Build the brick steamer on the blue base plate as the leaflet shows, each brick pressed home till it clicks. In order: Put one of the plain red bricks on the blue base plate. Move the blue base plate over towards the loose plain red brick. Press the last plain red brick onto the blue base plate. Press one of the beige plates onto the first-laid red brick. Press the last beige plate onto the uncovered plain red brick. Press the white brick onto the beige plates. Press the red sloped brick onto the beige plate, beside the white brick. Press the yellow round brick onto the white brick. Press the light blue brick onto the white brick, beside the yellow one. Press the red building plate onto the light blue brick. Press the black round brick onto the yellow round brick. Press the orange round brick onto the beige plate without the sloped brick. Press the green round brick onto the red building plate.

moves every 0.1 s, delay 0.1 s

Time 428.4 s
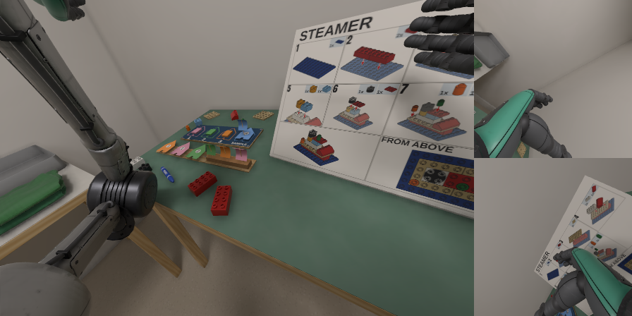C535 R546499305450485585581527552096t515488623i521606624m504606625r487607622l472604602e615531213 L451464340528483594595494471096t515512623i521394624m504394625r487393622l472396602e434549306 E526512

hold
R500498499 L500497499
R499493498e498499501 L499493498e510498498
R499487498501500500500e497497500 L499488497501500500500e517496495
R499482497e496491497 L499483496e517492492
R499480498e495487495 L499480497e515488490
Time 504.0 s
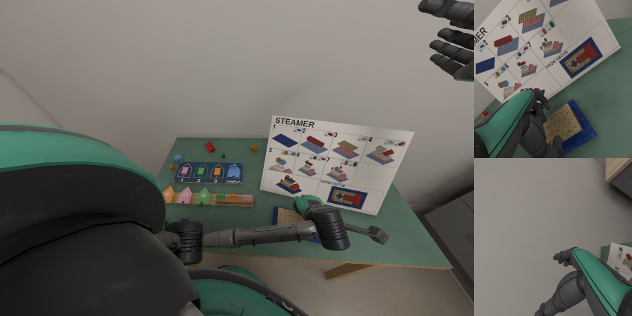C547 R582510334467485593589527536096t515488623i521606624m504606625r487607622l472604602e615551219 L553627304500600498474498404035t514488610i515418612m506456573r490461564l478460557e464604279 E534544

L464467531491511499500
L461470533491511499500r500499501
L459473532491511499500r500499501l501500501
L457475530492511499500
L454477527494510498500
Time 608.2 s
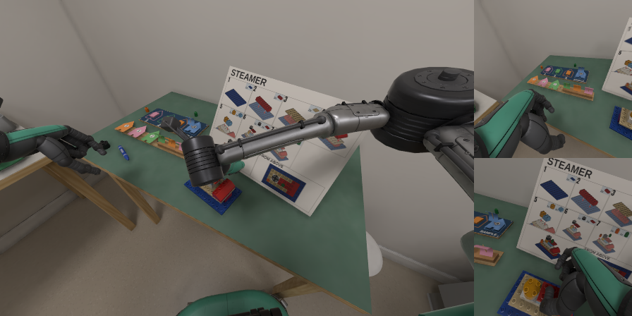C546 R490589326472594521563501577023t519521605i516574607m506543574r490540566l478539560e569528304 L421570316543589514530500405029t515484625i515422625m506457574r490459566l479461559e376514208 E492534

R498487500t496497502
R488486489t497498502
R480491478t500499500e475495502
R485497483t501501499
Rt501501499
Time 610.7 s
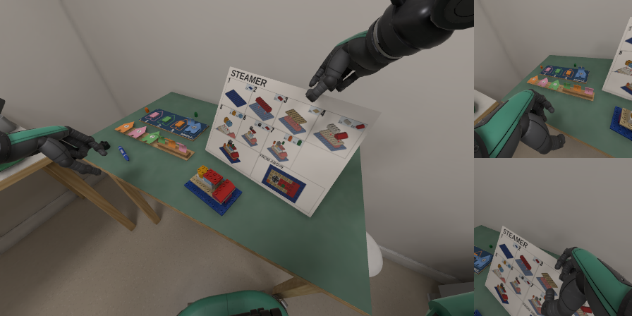C546 R544535337459589519540499592024t516519606i516575607m506543574r490540566l478539560e621523264 L421570316543589514530500405029t515484625i515422625m506457574r490459566l479461559e376514207 E492534

R547476513501497502500
R547478514501495502500
R546480514500494502500
R539483512500495502500
R529487509500496501500
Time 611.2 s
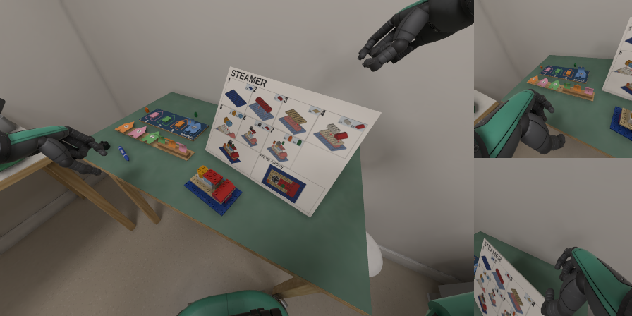C546 R568523344453587516533500595024t516519606i516575607m506543574r490540566l478539560e625526254 L421570316543589514530500405029t515484625i515422625m506457574r490459566l479461559e376514207 E492534

R516493504
hold
hold
R499500500
hold
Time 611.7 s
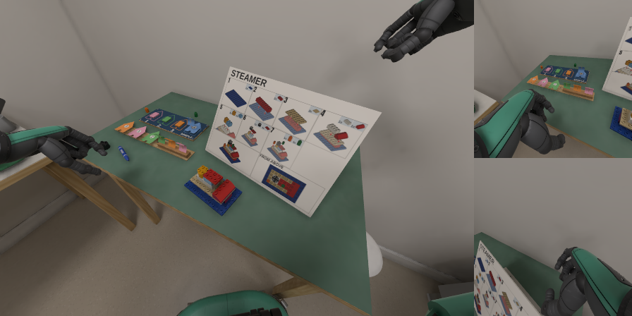C546 R574520345453587515530500595024t516519606i516575607m506543574r490540566l478539560e626526253 L421570316543589514530500405029t515484625i515422625m506457574r490459566l479461559e376514207 E492534

hold
hold
R499499500
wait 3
B502502499
B506509497
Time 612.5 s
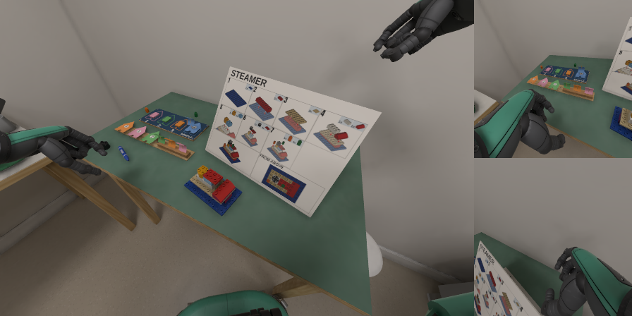C546 R574520345453587515530500595024t516519606i516575607m506543574r490540566l478539560e626526253 L421570316543589514530500405029t515484625i515422625m506457574r490459566l479461559e376514207 E492534

B512519493
R496500502500500500500 B518529489
B524538486
B529545484
B533550481
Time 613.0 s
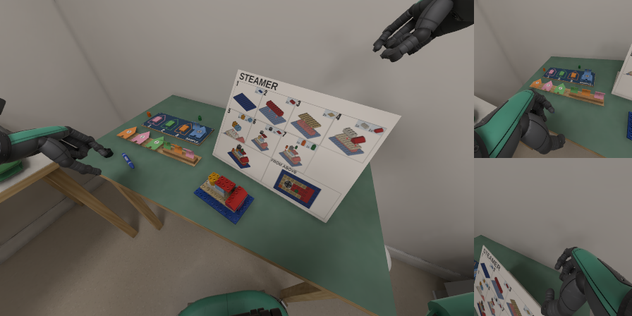C546 R574520345452586515530500595024t516519606i516575607m506543574r490540566l478539560e628526253 L421570316543589514530500405029t515484625i515422625m506457574r490459566l479461559e378514206 E492534

B535554480
B536555479
B536555479
B535553480
B532549482
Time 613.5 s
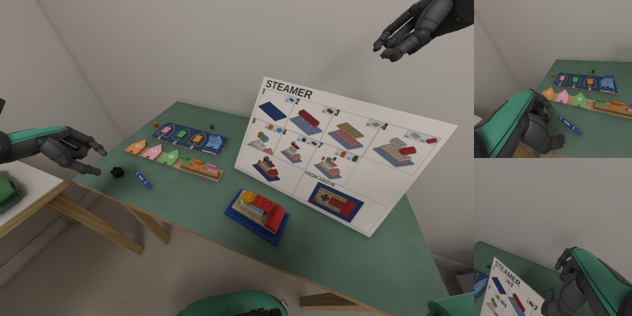C546 R574520345452587515530500595024t516519606i516575607m506543574r490540566l478539560e629526252 L421571316543589514530500405029t515484625i515422625m506457574r490459566l479461559e379514205 E492534

B528543484
B524536486
B518527490
B511517494
B505508497
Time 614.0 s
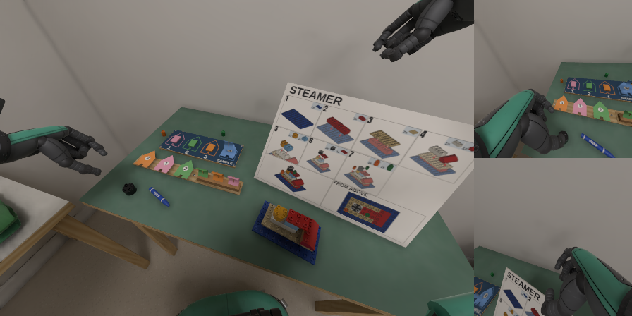C547 R574520345453587515530500595024t516519606i516575607m506543574r490540566l478539560e628526252 L421571315543589514530500405029t515484625i515422625m506457574r490459566l479461559e378514206 E492534

hold
hold
hold
hold
hold
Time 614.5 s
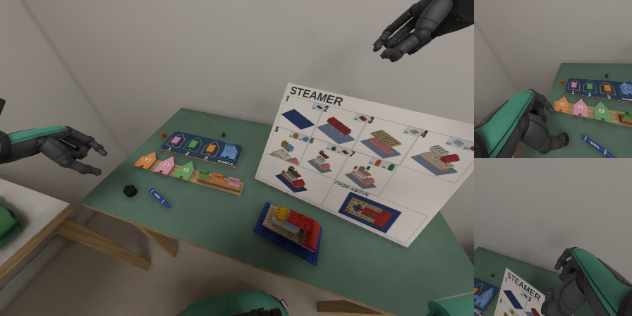C546 R574520345452587515530500595024t516519606i516575607m506543574r490540566l478539560e625526253 L421570316543589514530500405029t515484625i515422625m506457574r490459566l479461559e376514207 E492534

hold
hold
L499509500500504499500
L498519500499509498500
L496526502499514499500
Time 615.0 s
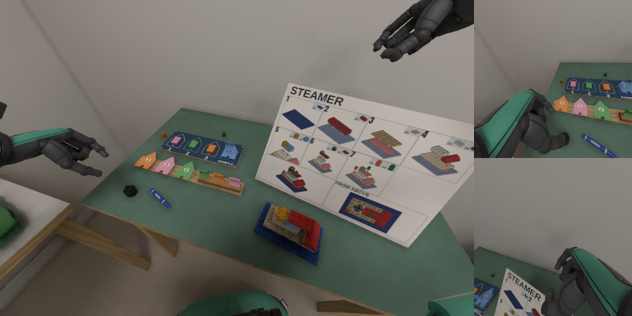C546 R574520345452587515530500595024t516519606i516575607m506543574r490540566l478539560e626526253 L421573316544589512526500403029t515484625i515422625m506457574r490459566l479461559e376515208 E492534

L496526504500517500500
L496525504500518500500
L496521504500518501500
L497520501501515501500
L498518499502512501500
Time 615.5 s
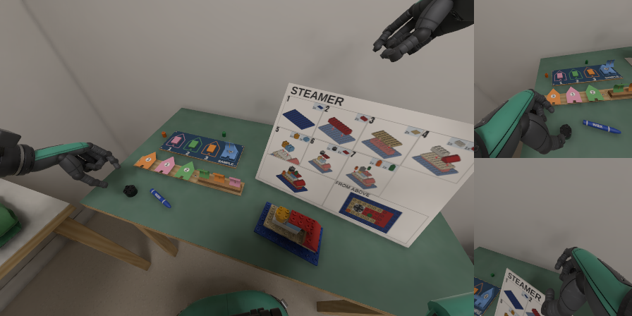C546 R574520345452587515530500595024t516519606i516575607m506543574r490540566l478539560e626526253 L419586317546589497496499400029t515484625i515422625m506457574r490459566l479461559e373529213 E492534

L499511498501507500500
hold
hold
hold
L500500500
L501502500
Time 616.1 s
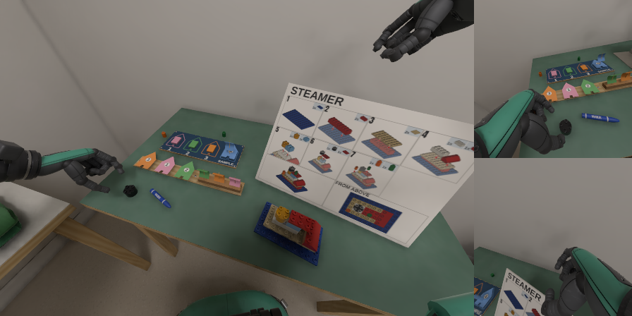C546 R574520345452587515530500595024t516519606i516575607m506543574r490540566l478539560e626526253 L418590316545589494487500401029t515484625i515422625m506457574r490459566l479461559e373533214 E492534

L507510500500501501500
L513519500500502501500
L513523500
L509521500500501500500
L504517500
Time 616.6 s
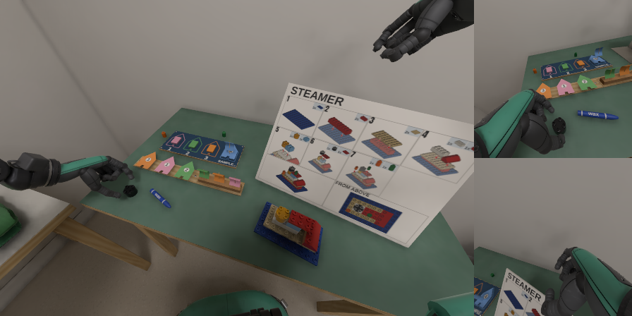C546 R574520345452587515530500595024t516519606i516575607m506543574r490540566l478539560e626526253 L423598316544589493485500401029t515484625i515422625m506457574r490459566l479461559e373538216 E492534

L501512499
L500506499
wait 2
Lt500496500i500503500
Lt500493500i500505500
Li500505500
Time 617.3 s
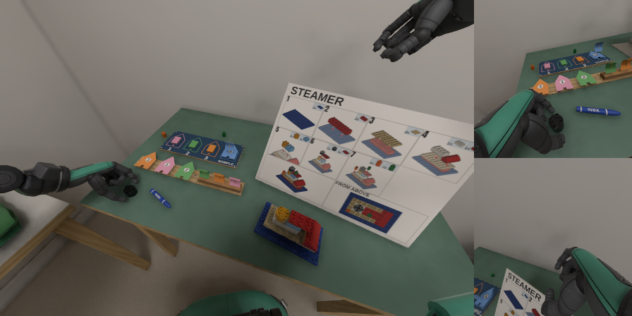C546 R574520345452587515530500595024t516519606i516575607m506543574r490540566l478539560e626526253 L424602316545589493485500401028t515483625i515423625m506457574r490459566l479461559e373541217 E492534

Lt500494500i500505500
Lt500495500i500505500
Lt500495500i500505500
Lt500495500i500505500
Lt500496499
